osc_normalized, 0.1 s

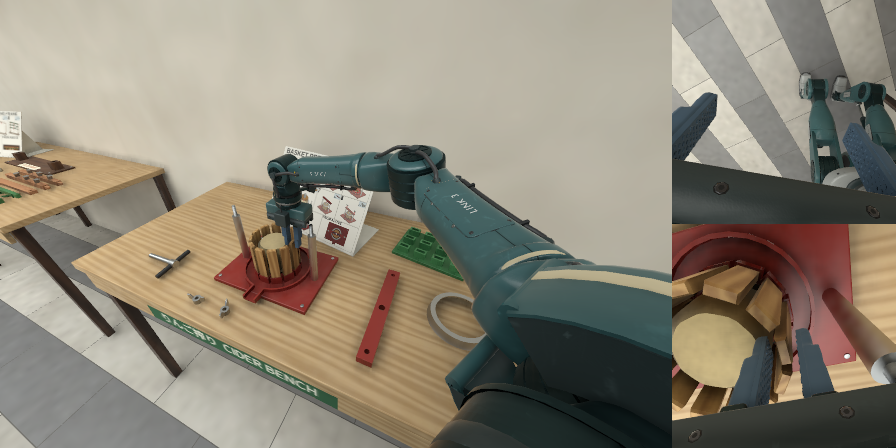R 606 -260 133, 1 0 -100, -85 -53 -1, 22. L 363 327 391, -1 -1 -100, -15 -99 1, 110. Base. Head -35 34. Camera 102 -51 550, 68 -48 -56, -58 -82 0

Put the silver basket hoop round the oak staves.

[0.002, -0.002, 0.062, 0.000, 0.000, 0.000, 0.60, 0.000, 0.000, 0.000, 0.000, 0.000, 0.000, -1.00, 0.000, 0.000, 0.000, 0.000, 0.000]
